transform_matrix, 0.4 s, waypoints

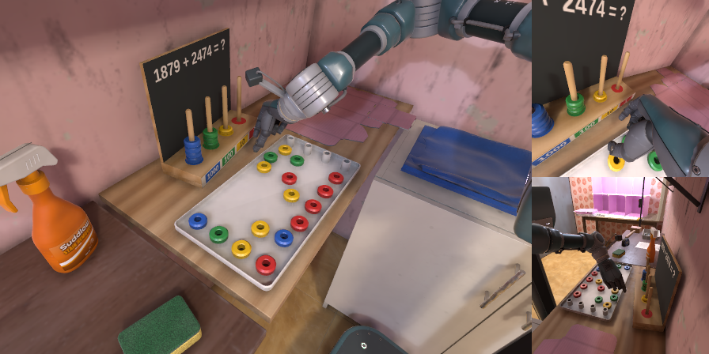R 564 -15 67, 27 26 -93, 70 -71 1, 27, tips 15 17 124, 15 76 125, 6 43 74, -10 40 66, -22 39 59. Camera 170 425 457, 48 -59 -65, -74 -67 6
matrix: 0.656 0.704 0.272 0.564 0.654 -0.710 0.262 -0.015 0.378 0.006 -0.926 0.067; gripper: 0.027; thumb: 0.015 0.017 0.124; index: 0.015 0.076 0.125; middle: 0.006 0.043 0.074; ring: -0.010 0.040 0.066; little: -0.022 0.039 0.059

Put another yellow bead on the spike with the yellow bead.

matrix: 0.409 0.898 0.162 0.414 0.832 -0.440 0.339 0.025 0.375 -0.004 -0.927 0.054; gripper: 0.028; thumb: 0.014 0.018 0.124; middle: 0.006 0.044 0.073; ring: -0.010 0.040 0.065; little: -0.021 0.039 0.059
